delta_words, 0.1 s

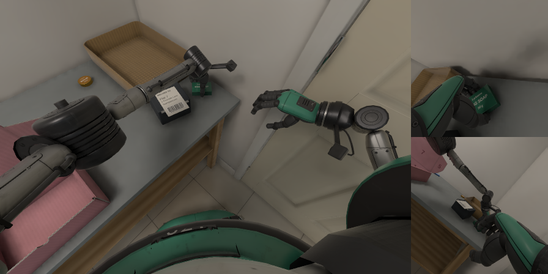R 179 391 296, -42 87 27, -72 -50 48, 49, tips 15 15 124, 21 79 125, 4 79 126, -13 79 121, -28 81 110. L -3 491 521, 0 100 0, 2 0 -100, 50, tips 16 -15 125, 21 -79 126, 4 -79 125, -13 -79 121, -27 -77 109. Base. Camera 1286, 2 86 51, 100 -2 0

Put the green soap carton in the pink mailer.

R right 0 open 1t500500500i500500500m500500500r500500500l500500500 L up 24 tipaway 0 close 15t499488498i500506500m500504499r500501500l500501500 B500500500
